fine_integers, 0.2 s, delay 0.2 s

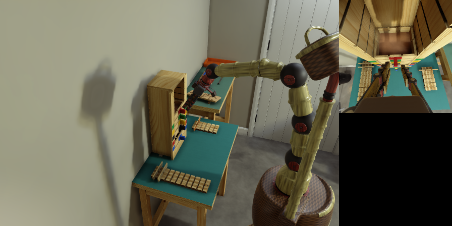R 686 30 352, 47 15 -87, 28 -96 -1, 35. Base. Camera -131 1192 1268, 53 -64 -56, -78 -62 -3
68591,3000,35209,-29327,-4217,-7756,3454,0,0,0

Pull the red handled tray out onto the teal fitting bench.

69004,3064,34448,-29330,-4218,-7754,3455,-16,15,0
